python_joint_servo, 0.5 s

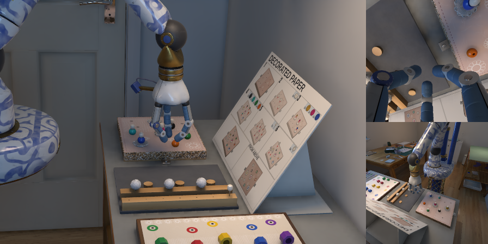R joints -33 36 -40 111 33 43 -57, 501 10 879, 3 -1 -100, 85 53 2, 21, tips 0 -18 146, 16 9 147, -16 9 147. Torso joints 522. Base. Camera 254 -1365 1474, 18 91 -37, 98 -18 5
arm.servo_j([-0.574, 0.632, -0.693, 1.930, 0.570, 0.750, -0.999])
arm.gripper.move(0.021)
arm.move_thumb(0.000, -0.018, 0.146)
arm.move_index(0.016, 0.009, 0.147)
arm.move_middle(-0.016, 0.009, 0.147)
torso.move(0.522)
base.move(0.000, 0.000, 0.000)

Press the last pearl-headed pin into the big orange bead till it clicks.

arm.servo_j([-0.261, 0.785, -0.650, 1.631, 0.570, 0.902, -1.157])
arm.gripper.move(0.020)
arm.move_index(0.015, 0.009, 0.146)
arm.move_middle(-0.016, 0.010, 0.147)
